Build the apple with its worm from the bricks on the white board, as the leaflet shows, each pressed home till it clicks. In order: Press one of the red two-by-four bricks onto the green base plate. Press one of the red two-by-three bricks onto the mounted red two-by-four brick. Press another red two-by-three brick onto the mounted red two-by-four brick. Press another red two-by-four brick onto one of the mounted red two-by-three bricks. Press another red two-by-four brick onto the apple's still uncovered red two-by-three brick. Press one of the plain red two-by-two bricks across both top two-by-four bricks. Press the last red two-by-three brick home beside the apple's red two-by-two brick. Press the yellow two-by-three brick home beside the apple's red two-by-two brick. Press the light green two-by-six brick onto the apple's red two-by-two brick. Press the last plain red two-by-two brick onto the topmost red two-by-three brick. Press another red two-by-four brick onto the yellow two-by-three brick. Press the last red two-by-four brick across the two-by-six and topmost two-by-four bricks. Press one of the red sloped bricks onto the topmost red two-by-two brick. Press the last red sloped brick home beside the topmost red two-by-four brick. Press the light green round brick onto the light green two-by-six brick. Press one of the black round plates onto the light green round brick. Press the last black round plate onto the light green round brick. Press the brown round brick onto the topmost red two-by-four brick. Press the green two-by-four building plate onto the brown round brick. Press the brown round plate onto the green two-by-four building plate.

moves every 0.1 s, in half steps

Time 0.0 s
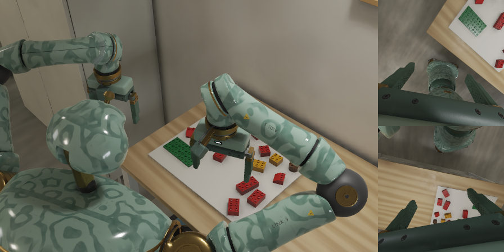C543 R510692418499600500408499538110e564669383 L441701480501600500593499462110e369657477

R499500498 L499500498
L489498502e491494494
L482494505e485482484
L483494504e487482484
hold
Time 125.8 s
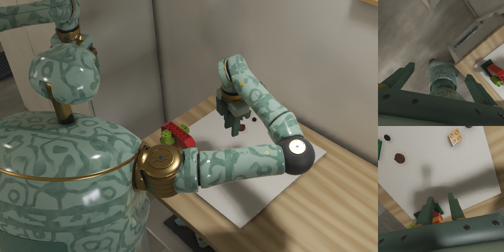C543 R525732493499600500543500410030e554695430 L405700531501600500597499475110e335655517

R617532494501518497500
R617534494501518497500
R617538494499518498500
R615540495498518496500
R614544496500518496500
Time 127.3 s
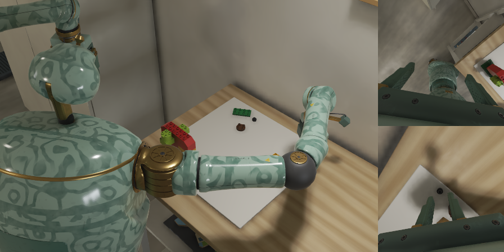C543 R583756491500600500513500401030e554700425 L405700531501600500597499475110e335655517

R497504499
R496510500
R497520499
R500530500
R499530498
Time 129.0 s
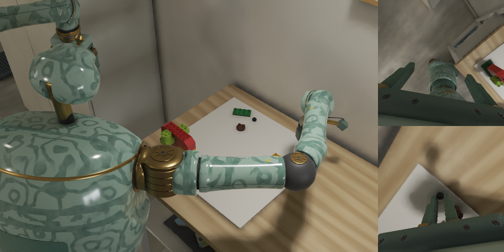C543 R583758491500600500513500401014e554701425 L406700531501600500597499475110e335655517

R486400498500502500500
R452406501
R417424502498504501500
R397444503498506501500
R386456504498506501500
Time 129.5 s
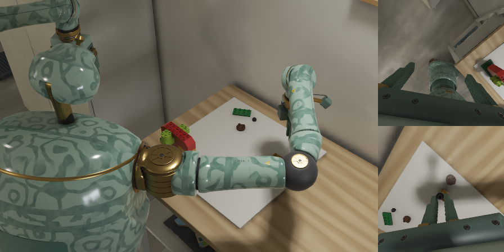C543 R564738492501600500509500400014e554698422 L405700531501600500597499475110e335655517

R382466504498506501500e502488504
R382470504499506503500e503486510
R379472503501504502500
R379478503501504502500
R377480504499506503500
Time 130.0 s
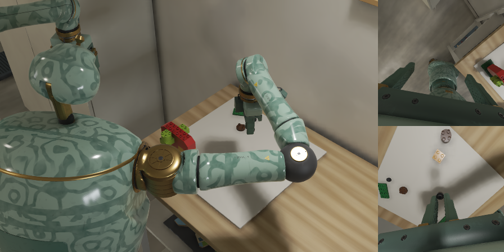C543 R532730493501600500504500400014e554695426 L406700531501600500597499475110e335655517

R377482504499506503500
R380486505499506503500
R379488503499506503500
R379490503499504503500
R377492504501504502500e472490598
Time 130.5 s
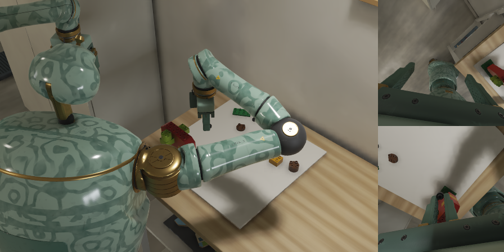C543 R500727495501600500499500400014e551693446 L405700531501600500597499475110e335655517

R377496504501506502500
R377500502499506503500
R385506502499504503500
R399514502499504503500
R429518501
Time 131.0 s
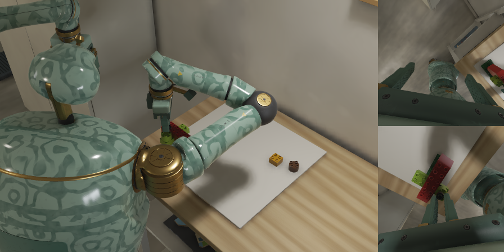C543 R471729496501600500495500400014e538693474 L405700531501600500597499475110e335655517

R460520499502502504500
R484514499
R496506500
hold
hold
hold
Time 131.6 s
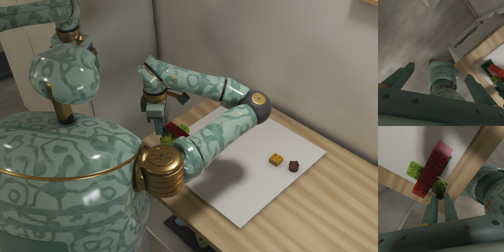C543 R468731497500600500494500400014e535696478 L405700531501600500597499475110e335655517

R499502498
R497506499
R497506499
R499504498
R499504498
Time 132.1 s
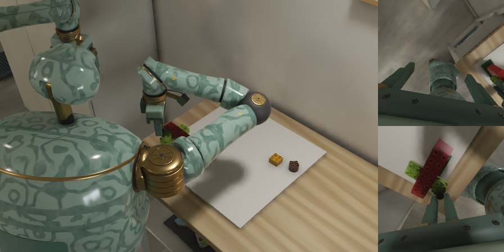C543 R468733497500600500494500400014e535696478 L405700531501600500597499475110e335655517

R500504500
R498504501
R497504499
R499504498
R502506499
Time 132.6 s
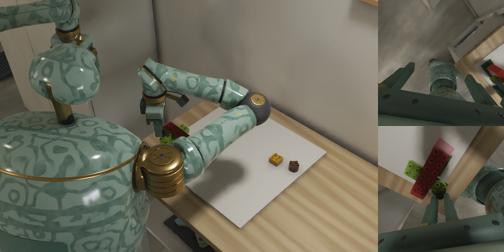C543 R468733497500600500494500400014e534697478 L405700531501600500597499475110e335655517

hold
hold
hold
R499504498
R499508498
hold
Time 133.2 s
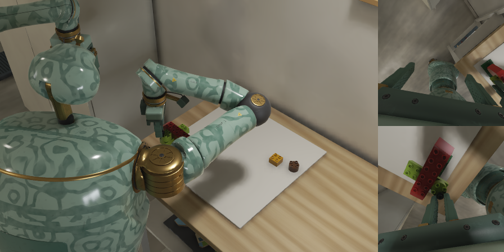C543 R468734497500600501494501400014e535697478 L405700531501600500597499475110e335655517

R500508500498500501500
hold
hold
R499504498
R499500498500500500510
R499500498500500500505
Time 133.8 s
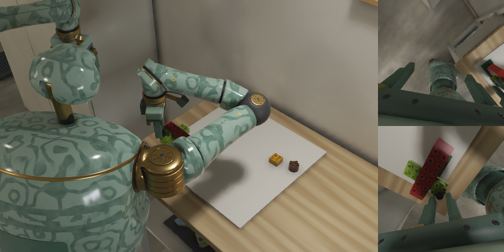C543 R468734497501600500494500400024e534697478 L405700531501600500597499475110e335656517

hold
hold
R502496499
R504482500
R511466504500494500500
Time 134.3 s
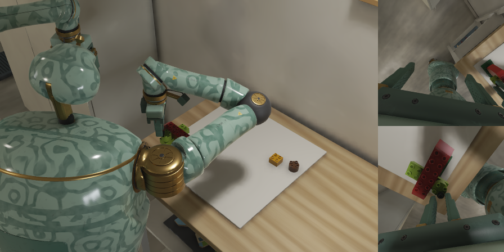C543 R468732497500600500495500400019e535696478 L405700531501600500597499475110e335655517

R539460521500470500500
R570466539500448500510
R588486549500436500500
R594504552500430500500
R597514553501428497500
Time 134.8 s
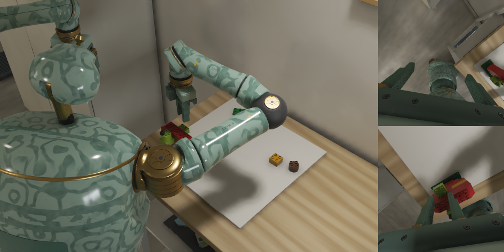C543 R489727508499600499546500411029e543689466 L405700531501600500597499475110e335655517

R597522553501430497500
R597526553502430499500
R596530551502430499500
R594532552501430497500
R591536551501432497500
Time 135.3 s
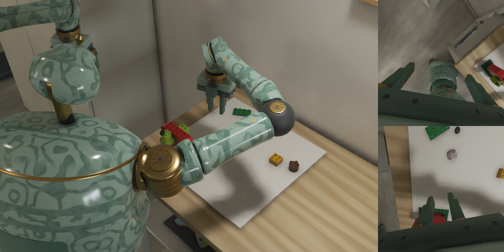C543 R515735522500600500591500458029e546689459 L405700531501600500597499475110e335655517

R591538551502434499500
R591542551502434499500
R589546550502434499500
R585548548501436497500
R578552542501442497500
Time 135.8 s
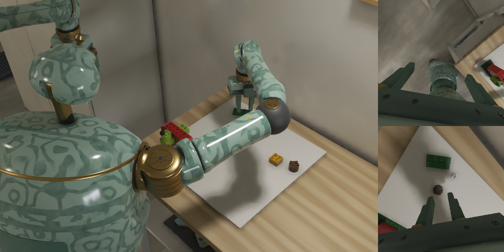C543 R539747535499600499599501517029e544691463 L405700531501600500597499475110e335655517

R567554538502450499500
R545544525502466499500
R521532512501482497500
R507518505
R501508502
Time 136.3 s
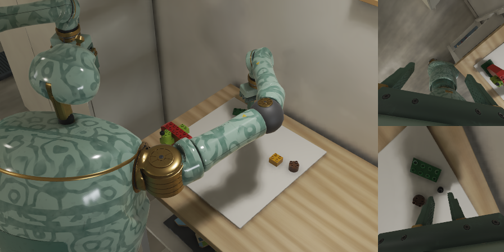C543 R548756540500600500593500538029e541695469 L405700531501600500597499475110e335655517

hold
hold
hold
R499504498
R501512497
R502522499
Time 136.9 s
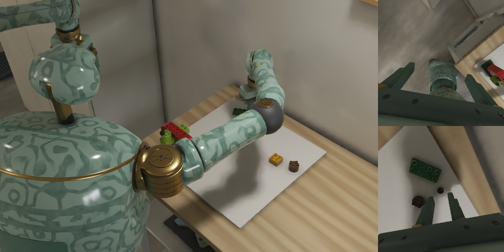C543 R548757540500600500593500538029e542696469 L405700531501600500597499475110e335655517

R500530500
R497530499
R499524498500500500491
R499516498
R500508500
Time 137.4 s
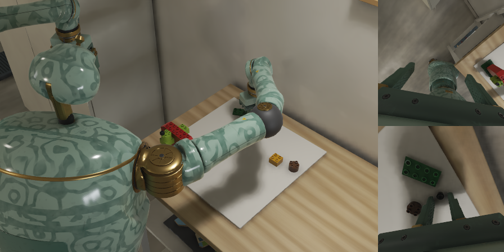C543 R548764540500600500593500538029e541700469 L405700531501600500597499475110e335655517

hold
R500506500500500500472
hold
hold
hold
R502502499
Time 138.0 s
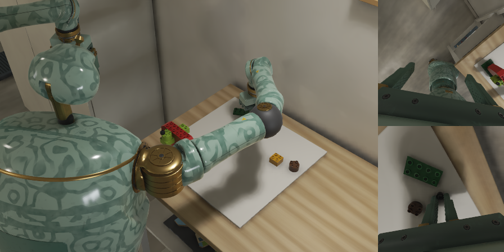C543 R548764540500600500593500538014e541700469 L405700531501600500597499475110e335656517

R502484499
R501460497
R496422495
R489396492
R463400474500504500500
